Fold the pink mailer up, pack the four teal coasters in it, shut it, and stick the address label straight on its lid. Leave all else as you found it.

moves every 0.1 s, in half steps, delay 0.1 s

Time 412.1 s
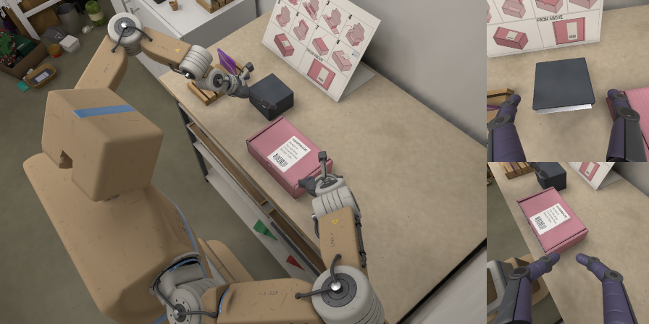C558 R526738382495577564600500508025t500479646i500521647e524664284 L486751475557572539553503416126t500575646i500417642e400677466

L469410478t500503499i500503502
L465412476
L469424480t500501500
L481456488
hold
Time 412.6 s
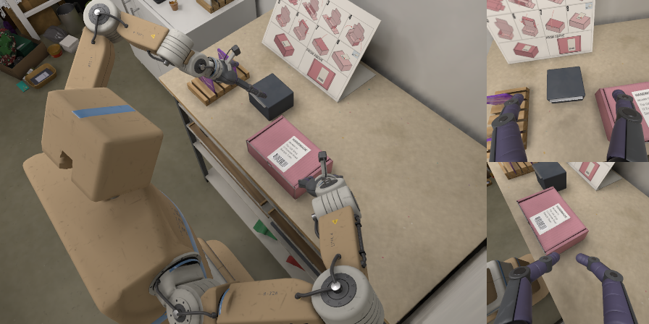C558 R526738382495577564600500508025t500479646i500521647e524664284 L479730470558572539554503416126t500579644i500421644e392663463

hold
hold
hold
hold
R496496499
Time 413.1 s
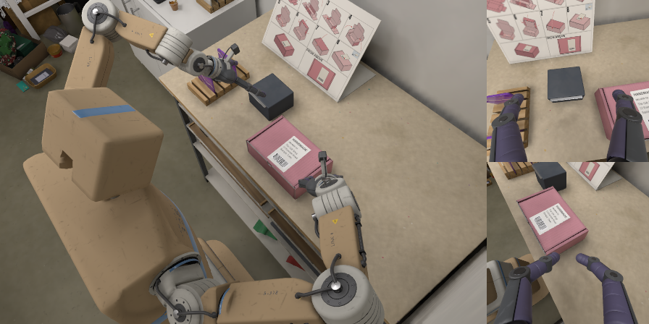C558 R526738382495577564600500508025t500479646i500521647e524664284 L479729469557572539554503416126t500579644i500421644e392662463

hold
hold
hold
hold
hold
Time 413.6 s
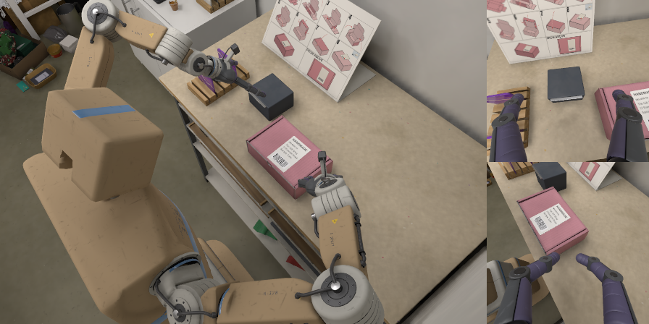C558 R525738382495577564600500508025t500479646i500521647e524664284 L479729469557572539554503416126t500579644i500421644e391662463

done
